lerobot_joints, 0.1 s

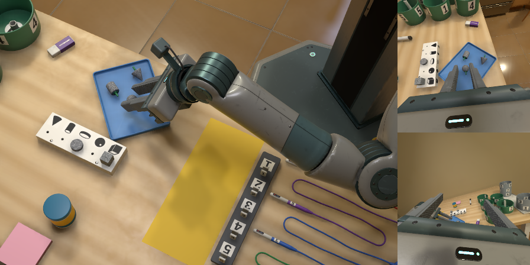R joints 10 35 23 136 -104 64 15, 559 -297 1145, 79 60 -8, 52 -74 -42, 128. L joints 43 28 -49 106 -129 69 2, 662 31 862, 40 -54 -74, -80 -60 0, 34. Torso joints 708. Camera 799 570 1770, -22 -40 -89, -89 45 1
{"right_j1.pos": 10.3, "right_j2.pos": 34.8, "right_j3.pos": 23.3, "right_j4.pos": 136.3, "right_j5.pos": -104.1, "right_j6.pos": 63.9, "right_j7.pos": 15.4, "right_grip.pos": 100, "left_j1.pos": 42.9, "left_j2.pos": 28.0, "left_j3.pos": -48.6, "left_j4.pos": 106.0, "left_j5.pos": -129.2, "left_j6.pos": 69.2, "left_j7.pos": 2.0, "left_grip.pos": 27, "t1.pos": 707.5}

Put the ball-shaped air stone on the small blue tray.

{"right_j1.pos": 10.3, "right_j2.pos": 34.8, "right_j3.pos": 23.3, "right_j4.pos": 136.3, "right_j5.pos": -104.1, "right_j6.pos": 63.9, "right_j7.pos": 15.4, "right_grip.pos": 100, "left_j1.pos": 45.3, "left_j2.pos": 29.5, "left_j3.pos": -47.2, "left_j4.pos": 109.8, "left_j5.pos": -126.7, "left_j6.pos": 73.1, "left_j7.pos": 4.4, "left_grip.pos": 40, "t1.pos": 707.6}
